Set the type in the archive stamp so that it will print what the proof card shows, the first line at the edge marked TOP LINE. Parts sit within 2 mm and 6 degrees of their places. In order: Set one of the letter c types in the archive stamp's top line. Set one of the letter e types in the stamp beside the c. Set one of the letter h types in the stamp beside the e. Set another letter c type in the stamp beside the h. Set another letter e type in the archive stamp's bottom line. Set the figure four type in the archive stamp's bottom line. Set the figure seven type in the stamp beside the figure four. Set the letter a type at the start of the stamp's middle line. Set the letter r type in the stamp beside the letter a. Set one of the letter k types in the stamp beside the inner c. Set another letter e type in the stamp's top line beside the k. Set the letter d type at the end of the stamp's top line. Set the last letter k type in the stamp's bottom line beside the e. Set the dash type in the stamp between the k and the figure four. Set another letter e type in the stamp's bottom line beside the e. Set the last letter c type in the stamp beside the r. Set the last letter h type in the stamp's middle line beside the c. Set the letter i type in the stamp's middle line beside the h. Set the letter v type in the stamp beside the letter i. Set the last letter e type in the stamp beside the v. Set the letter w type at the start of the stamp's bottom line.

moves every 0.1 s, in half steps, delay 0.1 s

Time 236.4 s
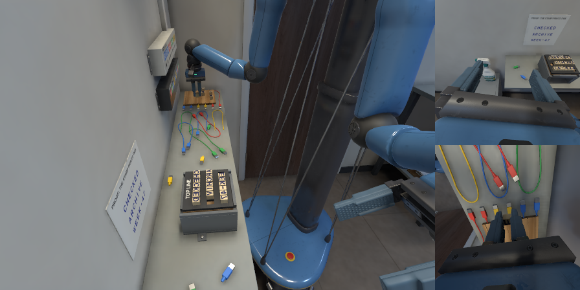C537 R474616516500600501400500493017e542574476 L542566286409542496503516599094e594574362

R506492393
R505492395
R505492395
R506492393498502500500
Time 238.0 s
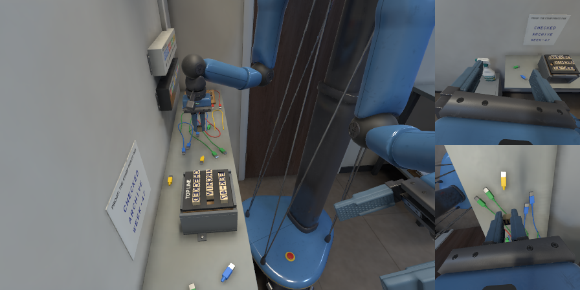C537 R483610422500600500400500495017e544574468 L542566286409542496503516599094e594574362

R514488393
R512484392
R512482394
R512486394
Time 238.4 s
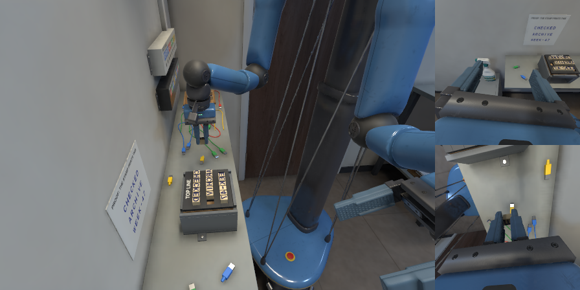C537 R487607399499600500400499495017e537572457 L542566286409542496503516599094e594574362

R512488394
R512492394
R512496394
R512498394
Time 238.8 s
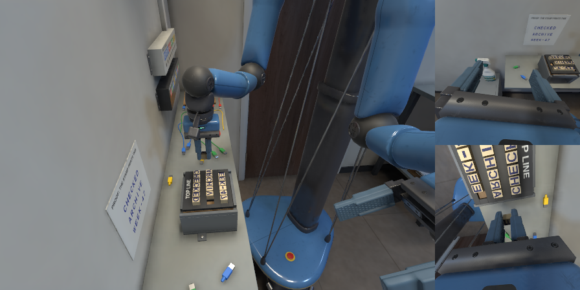C537 R489605376499600500400499495017e530567441 L542566286409542496503516599094e594574362

R513500397
R512502402
R510502410
R508504430
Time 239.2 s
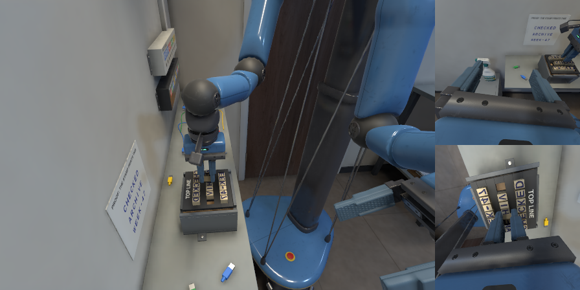C537 R492605353500600500400500495017e527557424 L542566286409542496503516599094e594574362

R505506454
R501504478
hold
R500500502
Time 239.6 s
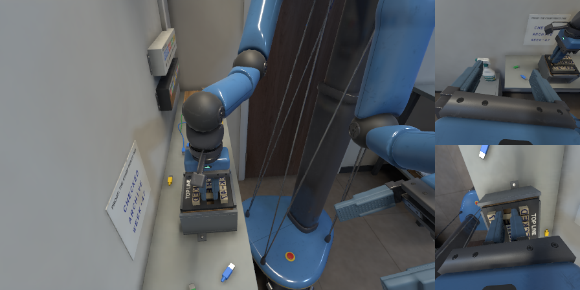C537 R493606341499600500400499495017e525550415 L542566286409542496503516599094e594574362

hold
R500502500
R500512500
R500522500
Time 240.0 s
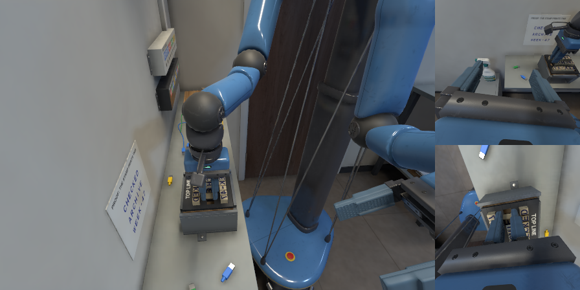C537 R493606342499600500400499495017e525550415 L542566286409542496503516599094e594574362

R500522500
R500516500
R500512500
R500510500
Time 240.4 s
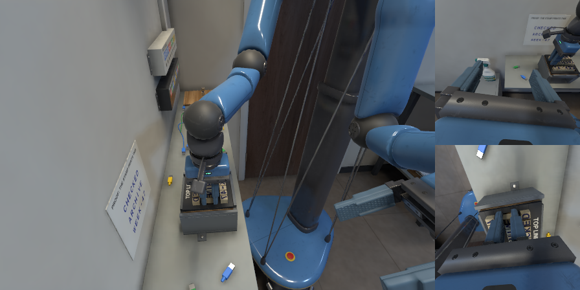C537 R493611342499600500400499495017e525550415 L542566286409542496503516599094e594574362

hold
hold
hold
R500504500
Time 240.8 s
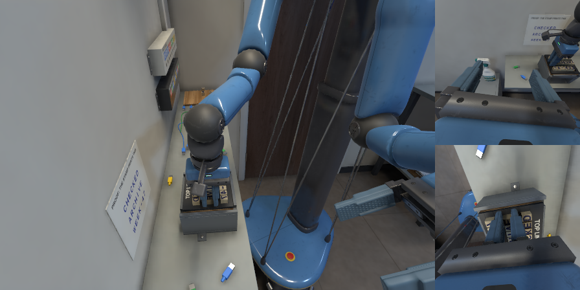C537 R494612341500600500400500495017e525550415 L542566286409542496503516599094e594574362

R500506500500500500510
R500504502500500500508
hold
hold
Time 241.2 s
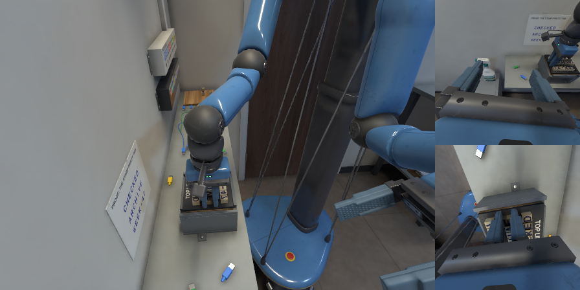C537 R493613342500600500400500495024e525550415 L542566286409542496503516599094e594574362

R500496500
R500480500
R501462506500500500505
R501464537
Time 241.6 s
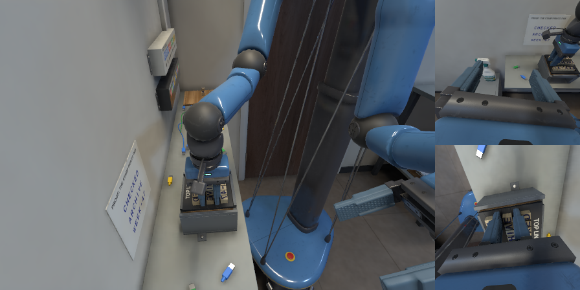C537 R493610342500600500400500495025e525550415 L542566286409542496503516599094e594574362

R499478573
R499490596
R498498606
R498502610
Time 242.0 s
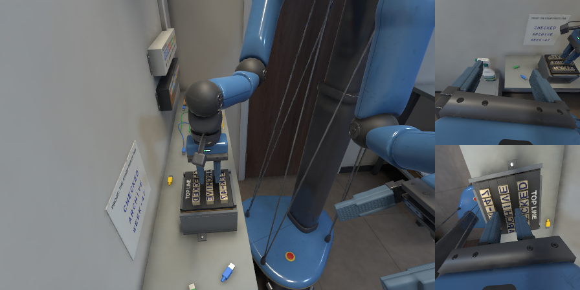C537 R493605358499600499400499495030e528559427 L542566286409542496503516599094e594574362

R500504610
R500504608
R500506608
R498512610
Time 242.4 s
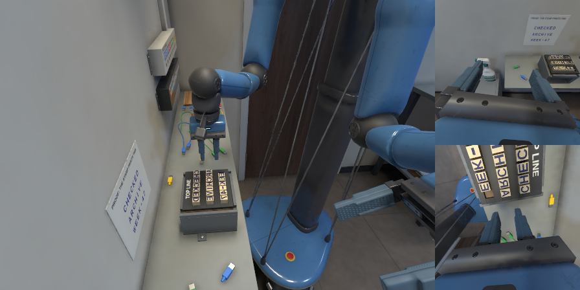C537 R493606382499600499400499495030e533569445 L542566286409542496503516599094e594574362

R496514609
R488512608
R478512604
R467510599
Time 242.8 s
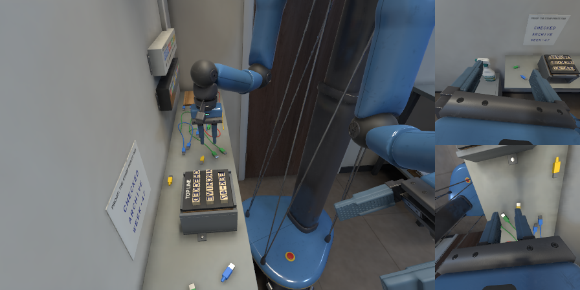C537 R491609406500600499400500495030e541573462 L542566286409542496503516599094e594574362

R459506598
R459506598
R463508601
R470508604
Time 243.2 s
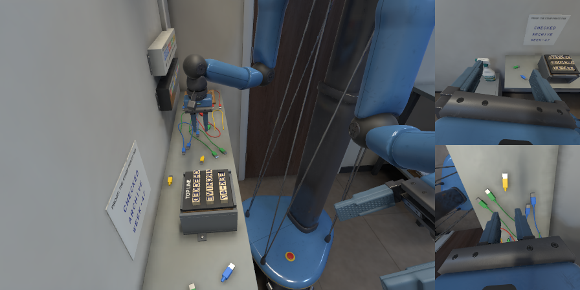C537 R483610427500600499400500495030e546574470 L542566286409542496503516599094e594574362

R478508606
R484508607
R488510606
R490510606
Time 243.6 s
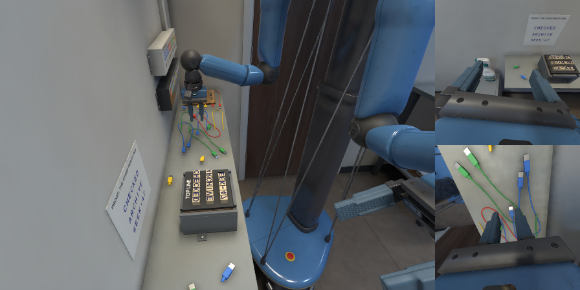C537 R478612451500600499400500495030e552574473 L542566286409542496503516599094e594574362

R492510609
R492510609
R494510607
R494510607
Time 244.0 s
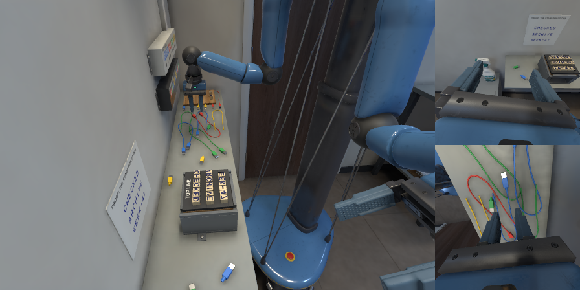C537 R477614474500600499400500495030e554574472 L542566286409542496503516599094e594574362

R494510609502498500500
R494510609
R500510608
R515510605
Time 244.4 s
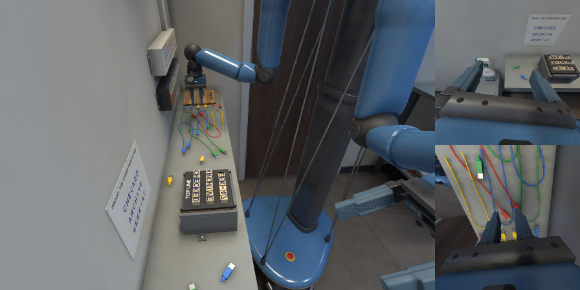C537 R476616498500600499400499494030e550574472 L542566286409542496503516599094e594574362

R530508602
R543508599
R550508596
R543508599502500498500
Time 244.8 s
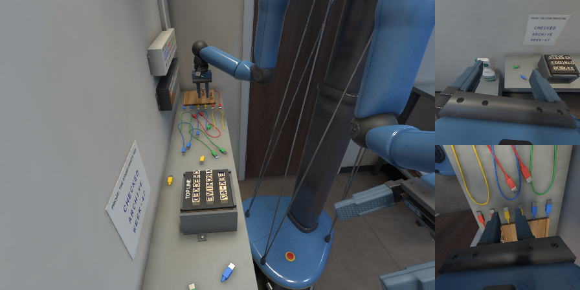C537 R483618520499600499400499494030e547574474 L542566286409542496503516599094e594574362

R534510601
R522514601
R511520592
R507528565
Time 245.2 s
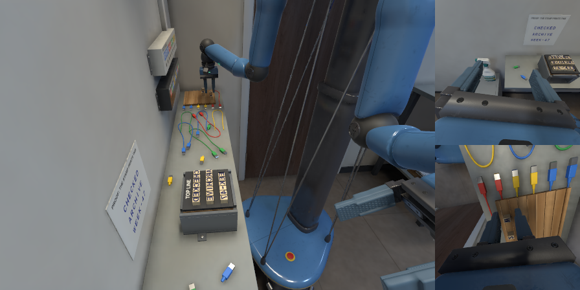C537 R490621541500600499400500494030e542574480 L542566286409542496503516599094e594574362

R503532535
R501520515
R501506504
R500500500
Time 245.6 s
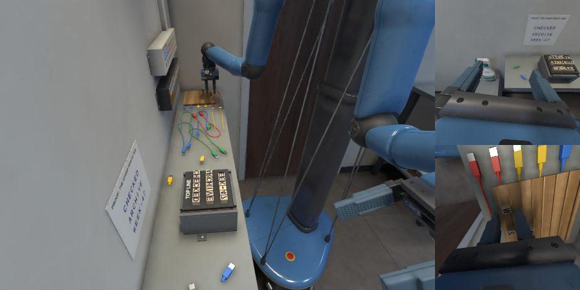C537 R491626548500600499400500494030e539573485 L542566286409542496503516599094e594574362

hold
hold
hold
R500512500
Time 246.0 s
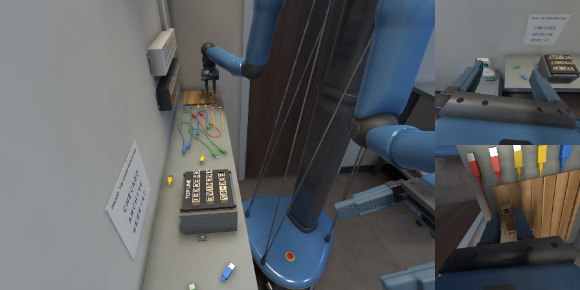C537 R491626548500600500400500494030e540573485 L542566286409542496503516599094e594574362

R500524500
R500522500
R500516500500500500483
R500510500
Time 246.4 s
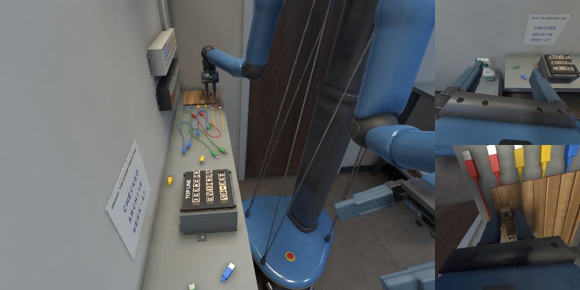C537 R491630548500600500400500494030e540573485 L542566286409542496503516599094e594574362

R500506500
hold
hold
hold
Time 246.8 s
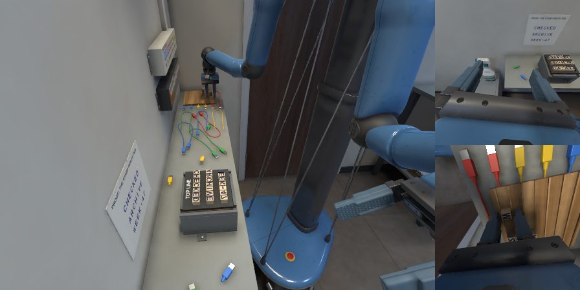C537 R491632548500600500400500494030e540573485 L542566286409542496503516599094e594574362

hold
hold
hold
R500478500
R501454496
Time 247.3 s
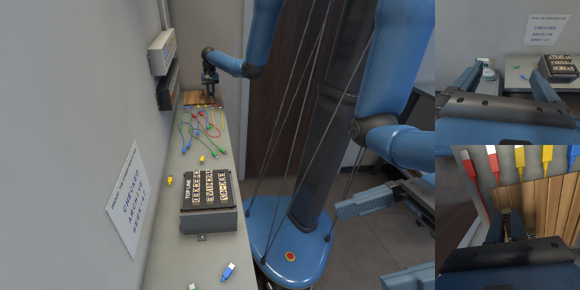C537 R491632548500600500400500494017e540573485 L542566286409542496503516599094e594574362

R497444475
R492444449
R488462422
R483482405
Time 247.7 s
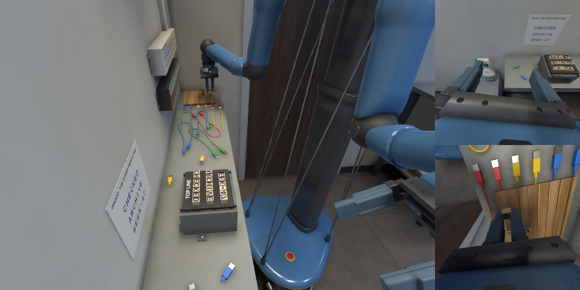C537 R490620543500600500400500494017e541573482 L542566286409542496503516599094e594574362

R472490398
R459492402
R452494404
R450494406
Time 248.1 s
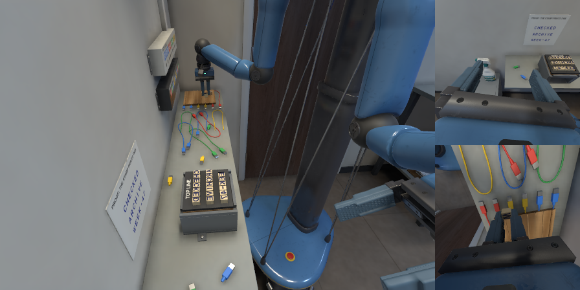C537 R484617521500600501400500494017e546574474 L542566286409542496503516599094e594574362

R461492402
R476492397
R493490394
R502490392
